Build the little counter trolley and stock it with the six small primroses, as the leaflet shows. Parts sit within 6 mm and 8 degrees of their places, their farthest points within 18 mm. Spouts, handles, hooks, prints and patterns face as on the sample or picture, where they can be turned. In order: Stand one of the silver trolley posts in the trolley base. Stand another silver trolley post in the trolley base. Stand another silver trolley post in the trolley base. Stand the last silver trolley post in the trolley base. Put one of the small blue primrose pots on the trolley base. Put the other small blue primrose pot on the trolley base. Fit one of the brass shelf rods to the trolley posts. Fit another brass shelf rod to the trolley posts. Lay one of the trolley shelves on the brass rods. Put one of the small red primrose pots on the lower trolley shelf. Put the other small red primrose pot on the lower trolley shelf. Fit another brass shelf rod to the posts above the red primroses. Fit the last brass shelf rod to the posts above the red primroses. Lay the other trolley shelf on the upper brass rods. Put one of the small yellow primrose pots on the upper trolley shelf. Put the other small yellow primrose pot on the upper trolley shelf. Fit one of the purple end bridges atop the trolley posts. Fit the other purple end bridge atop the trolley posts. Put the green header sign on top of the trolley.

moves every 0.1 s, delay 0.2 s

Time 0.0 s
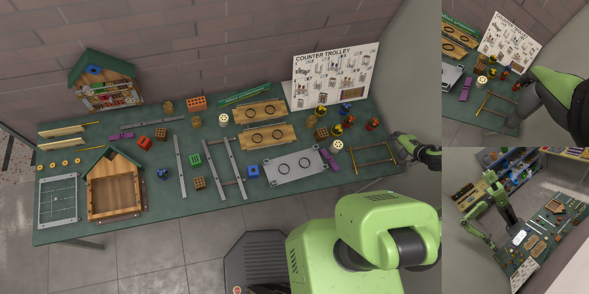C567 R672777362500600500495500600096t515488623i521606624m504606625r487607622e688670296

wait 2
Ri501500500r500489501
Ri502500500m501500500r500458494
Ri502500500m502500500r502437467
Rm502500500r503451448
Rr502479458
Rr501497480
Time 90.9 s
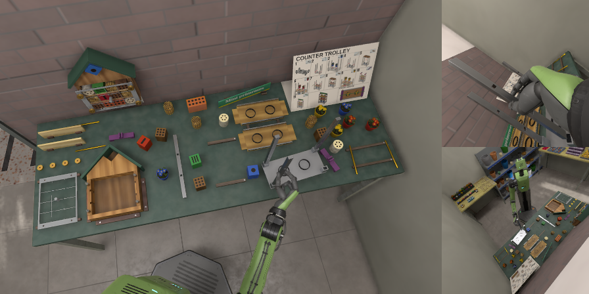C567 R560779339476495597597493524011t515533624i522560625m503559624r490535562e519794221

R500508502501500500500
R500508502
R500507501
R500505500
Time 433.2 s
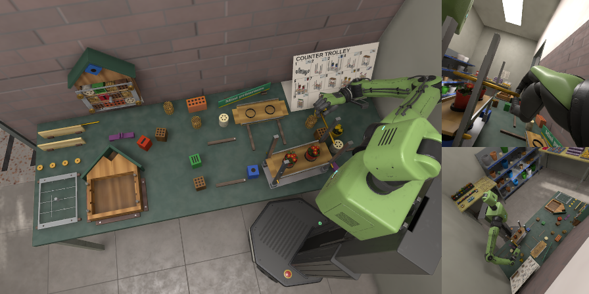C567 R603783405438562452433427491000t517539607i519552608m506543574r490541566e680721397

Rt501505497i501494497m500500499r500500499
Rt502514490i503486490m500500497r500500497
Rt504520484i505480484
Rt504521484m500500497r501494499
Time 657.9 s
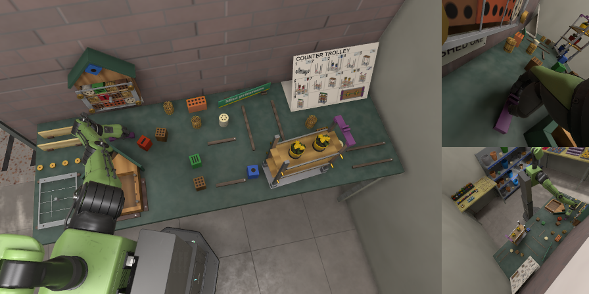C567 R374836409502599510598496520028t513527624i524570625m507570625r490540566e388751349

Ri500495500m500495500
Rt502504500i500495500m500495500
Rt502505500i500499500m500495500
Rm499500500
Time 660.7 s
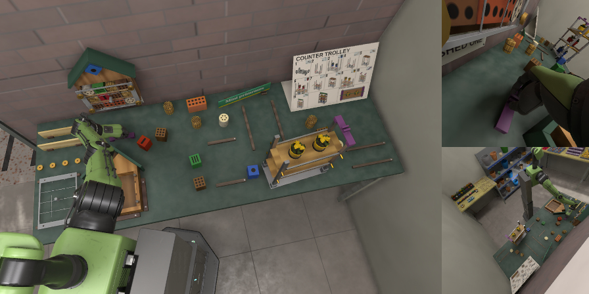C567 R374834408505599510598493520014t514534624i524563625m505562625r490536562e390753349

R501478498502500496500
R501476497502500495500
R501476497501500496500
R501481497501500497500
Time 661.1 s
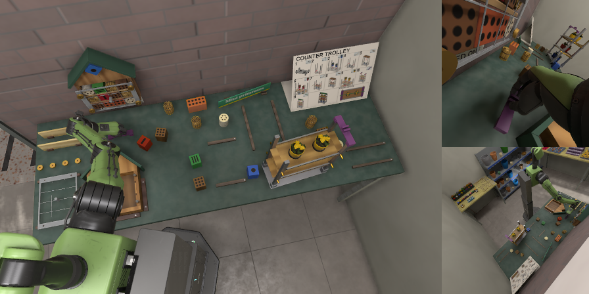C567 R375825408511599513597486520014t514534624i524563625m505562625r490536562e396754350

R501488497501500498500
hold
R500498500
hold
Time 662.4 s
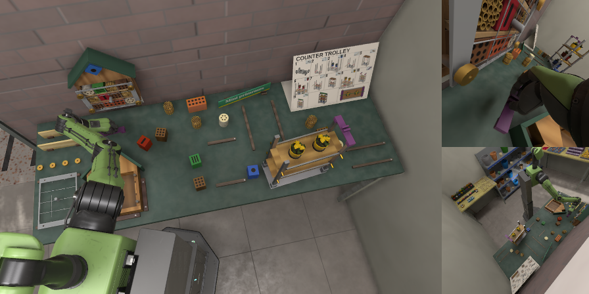C567 R366817406508599507595490531014t514534624i524563625m505562625r490536562e395753351

R459485496492485507500
R460483497493485507500
R461482497493484506500
R462480496493484506500
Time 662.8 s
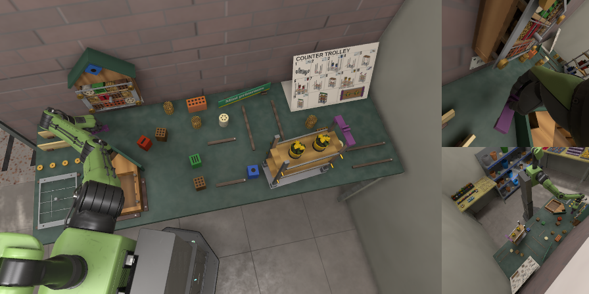C567 R346810405498600494585505553014t514534624i524563625m505562625r490536562e385749350

R462479495494484506500
R462477495495484506500
R463475495496484506500
R465474496496484506500
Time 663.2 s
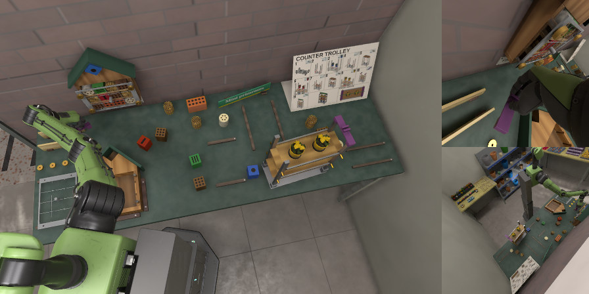C567 R330801403492598484569518570014t514534624i524563625m505562625r490536562e377743349

R465473495497483506500
R466471495497483506500
R467470495498483506500
R468468495499483505500
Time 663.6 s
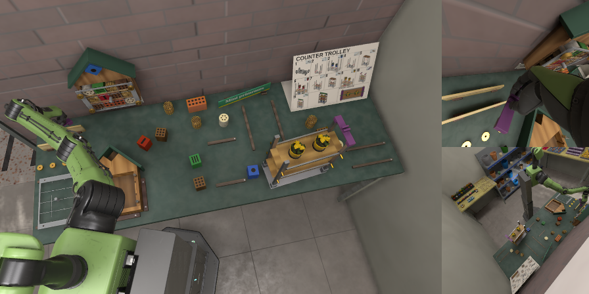C567 R316791401489597477551525583014t514534624i524563625m505562625r490536562e372739349

R469468494499483505500
R471466494500483505500
R472465494501483505500
R473464495501483505500
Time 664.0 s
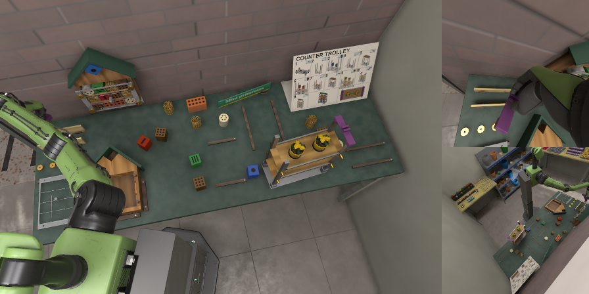C567 R302776398488595472523530593014t514534624i524563625m505562625r490536562e364730348

R474463495502483505500
R475462494503483505500
R476461494503483505500
R478460494503484505500
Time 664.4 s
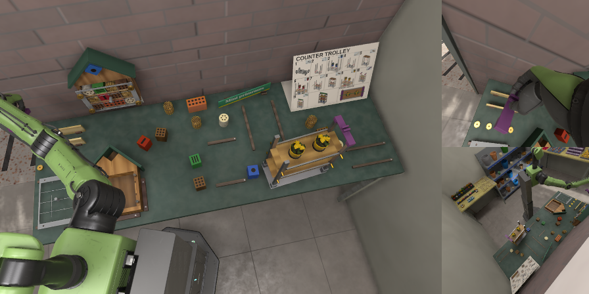C567 R292762397489595472500528596014t514534624i524563625m505562625r490536562e360724347

R480459493504484504500
R482459494505484504500
R484461495505485504500
R487467495505487504500
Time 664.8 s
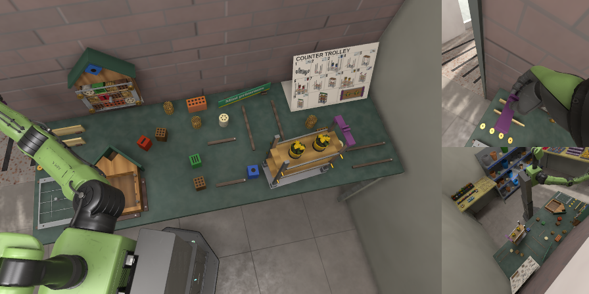C567 R282743394490596476472521594014t514534624i524563625m505562625r490536562e355713346

R490473496504490503500
R493481497503493502500
R496488498502496501500
R498495499
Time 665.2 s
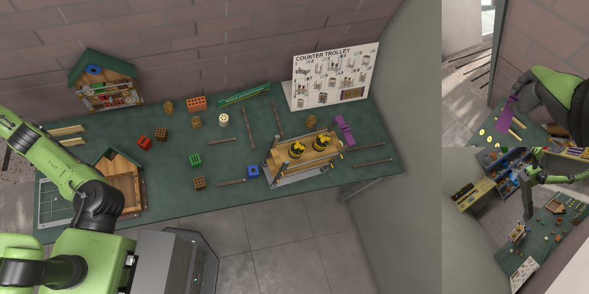C567 R277731393489597480457513589014t514534624i524563625m505562625r490536562e352707345

hold
hold
R500500500500500500500
B498500500
B493500499
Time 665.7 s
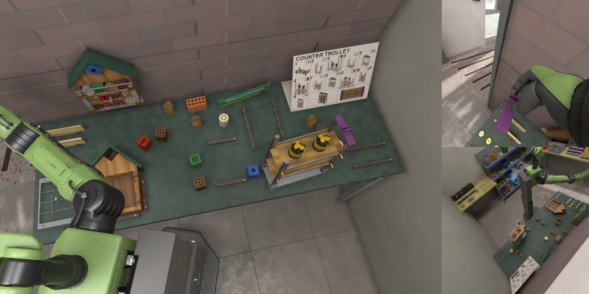C567 R277730393489598481456513589014t514534624i524563625m505562625r490536562e352707345

B488500498
B483500496
B478500495
B473500495
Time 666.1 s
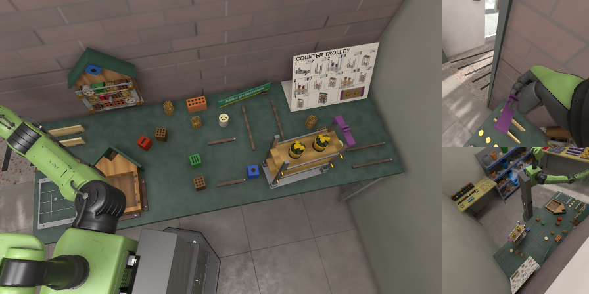C567 R280730393489598481456513589014t514534624i524563625m505562625r490536562e357707344

B469500494
B465500493
B460500492
B456500492
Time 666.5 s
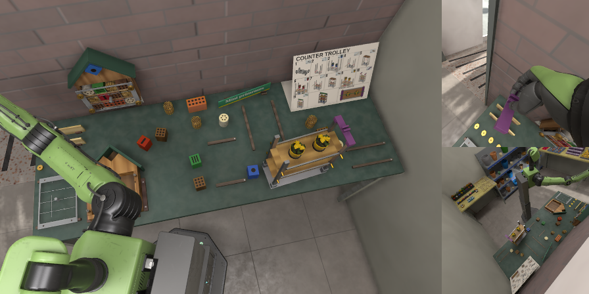C567 R294730393489598481457513589014t514534624i524563625m505562625r490536562e372707344

B452501491
R501498499 B448501490
B444501491
B442500492
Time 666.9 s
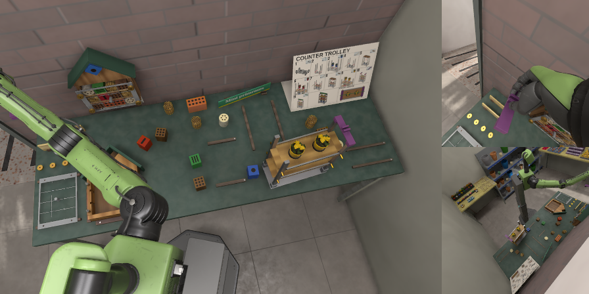C567 R318730394489598481460513591014t514534624i524563625m505562625r490536562e394706342

B439501490
B436501488
B433501488
B431501490
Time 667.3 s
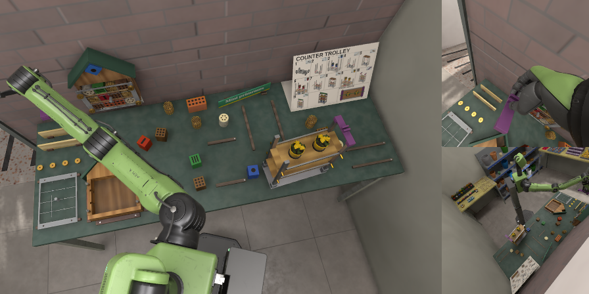C567 R347730393488598482462513592014t514534624i524563625m505562625r490536562e423706339

B428501488
B427501488
B426501488
B425501487
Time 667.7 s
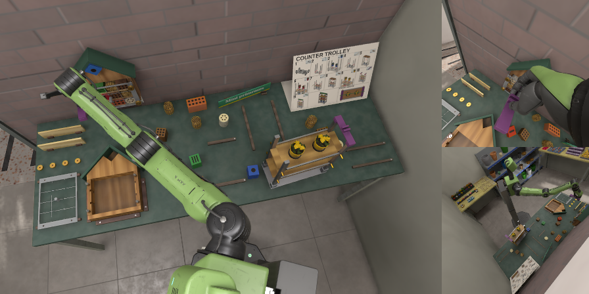C567 R377730391487598482465513593014t514534624i524563625m505562625r490536562e448706335

B424501487
B424501487
B424501487
B424501487
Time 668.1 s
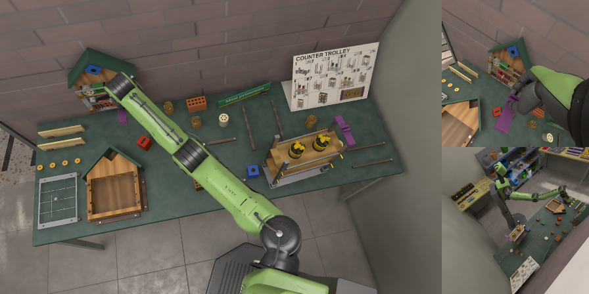C567 R420730387486598483469513594014t514534624i524563625m505562625r490536562e491706328

B425501487
B425501487
B427501488
B429501488
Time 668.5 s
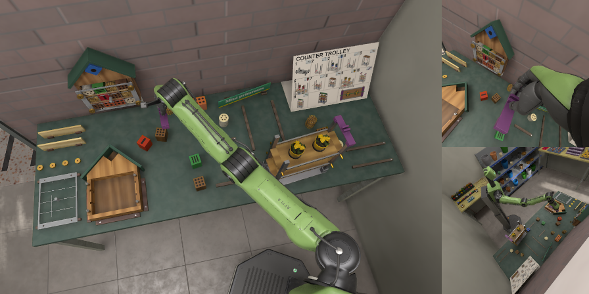C567 R453730383486598483473513595014t514534624i524563625m505562625r490536562e518706322

B431501488
B432501489
B435500490
B438500490
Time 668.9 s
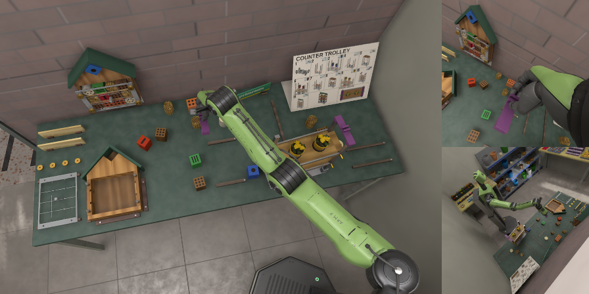C567 R488730377485598484476513596014t514534624i524563625m505562625r490536562e551706314

B441501489
B444501488
B448501491
B452500493
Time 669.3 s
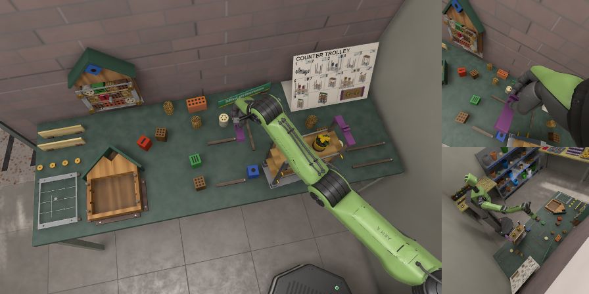C567 R523730370485598484480513597014t514534624i524563625m505562625r490536562e586706303

B456500493
B460500493
B464500493
B468500494
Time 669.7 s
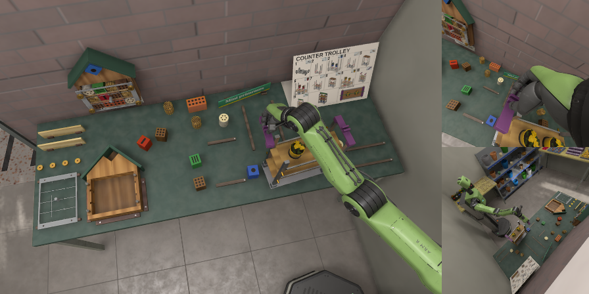C567 R545729364484598485482512598014t514534624i524563625m505562625r490536562e606706296

B473500495
B478500496
B483500497
B488500497
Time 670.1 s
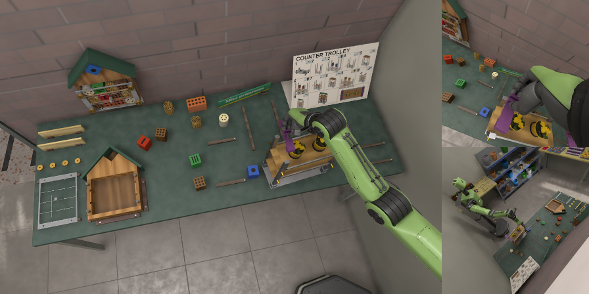C567 R559729361484598485483513598014t514534624i524563625m505562625r490536562e617706293

B492500498
hold
hold
hold
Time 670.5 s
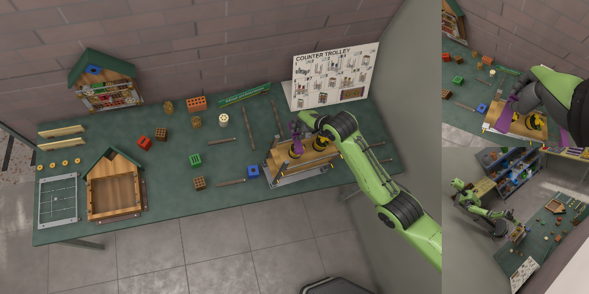C567 R565729359484598485484513598014t514534624i524563625m505562625r490536562e623706291

R496502499500499500500
R494504497500497499500
R489507494501494499500
R484510493502491498500
